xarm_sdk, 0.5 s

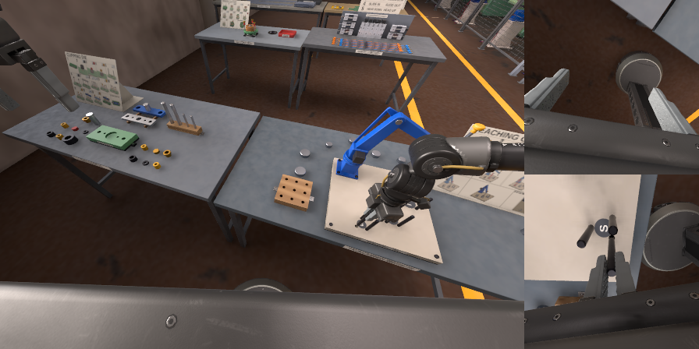R 394 -362 101, 0 0 -100, -100 4 0, 11. L 419 435 492, 0 0 -100, 0 -100 0, 110. Base. Head 2 52. Camera 124 2 671, 61 2 -79, 3 -100 0
right.set_servo_cartesian([393.9, -362.4, 101.4, 179.9, 0.3, -92.1])
right.set_gripper_position(87)
left.set_servo_cartesian([419.4, 434.9, 491.8, -180.0, 0.0, 0.0])
left.set_gripper_position(850)
base.move(0.0, 0.0, 0.0)
head.move(1.8, 52.5)

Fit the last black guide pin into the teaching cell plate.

right.set_servo_cartesian([393.4, -362.4, 69.9, 180.0, 0.3, -92.1])
right.set_gripper_position(0)
left.set_servo_cartesian([419.7, 435.0, 491.6, -180.0, 0.0, 0.0])
